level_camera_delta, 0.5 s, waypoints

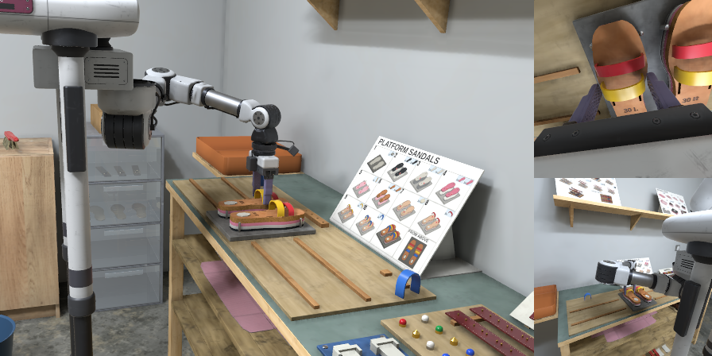R 9 434 1505, 0 100 0, 38 0 -93, 71. Base. Camera 508, 1 25 97, 100 -6 0

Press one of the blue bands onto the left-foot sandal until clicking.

R500433523 B500500500
